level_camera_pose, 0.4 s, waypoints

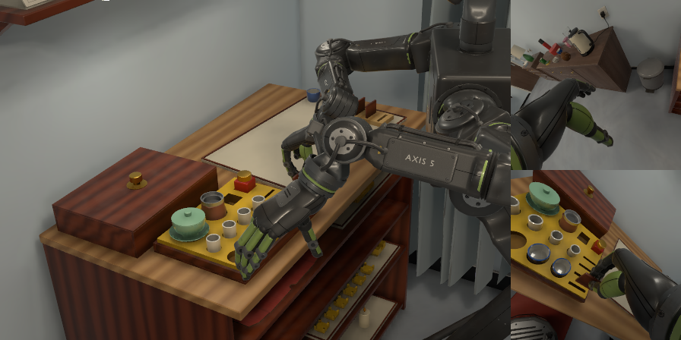R 57 832 1466, 2 100 2, -85 0 53, 1, tips 15 39 124, 23 54 126, 6 54 126, -10 43 56, -22 42 51. L 1 653 892, 0 100 0, 98 0 21, 96, tips 15 12 123, 21 -106 124, 4 -106 125, -13 -107 122, -28 -104 102. Base. Camera 1750, -3 49 87, 100 6 0
R514708617502600502415500553001t500500500i500500500m500500500r500500500l500500500 L500663473500600500598500521096t500500500i500500500m500500500r500500500l500500500 B500500500

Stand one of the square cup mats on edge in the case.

R514714616504600503414502551000t502520492i498489496m499490495
